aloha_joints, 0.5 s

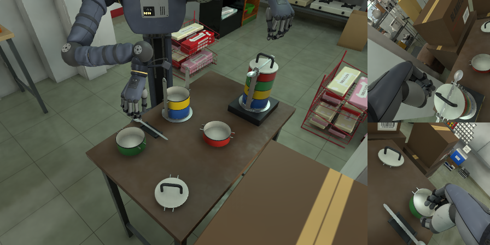R joints 59 22 -68 101 25 -103 91, 567 -77 125, 3 6 -100, 88 -48 0, 26, tips 15 26 124, 21 67 125, 4 67 125, -13 68 121, -27 70 109. L joints 130 87 -106 118 80 -82 40, 459 411 352, 0 0 -100, -99 -15 0, 0, tips 13 -46 119, 21 -47 124, 3 -49 124, -12 -51 122, -27 -53 109. Torso joints 694. Camera 1277 12 734, -72 8 -69, 10 99 0
[2.273, 1.512, -1.845, 2.060, 1.397, -1.435, 0.692, 0.00, 0.013, -0.046, 0.119, 0.021, -0.047, 0.124, 0.003, -0.049, 0.124, -0.012, -0.051, 0.122, -0.027, -0.053, 0.109, 1.025, 0.382, -1.192, 1.756, 0.431, -1.792, 1.594, 0.27, 0.015, 0.026, 0.124, 0.021, 0.067, 0.125, 0.004, 0.067, 0.125, -0.013, 0.068, 0.121, -0.027, 0.070, 0.109, 0.694]

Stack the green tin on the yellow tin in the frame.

[2.273, 1.512, -1.845, 2.060, 1.397, -1.435, 0.692, 0.00, 0.013, -0.038, 0.120, 0.023, -0.050, 0.125, 0.004, -0.049, 0.125, -0.012, -0.051, 0.122, -0.027, -0.053, 0.109, 0.994, 0.226, -1.143, 1.450, 0.353, -1.820, 1.802, 0.27, 0.015, 0.027, 0.124, 0.021, 0.068, 0.125, 0.004, 0.067, 0.125, -0.013, 0.067, 0.121, -0.027, 0.070, 0.109, 0.694]
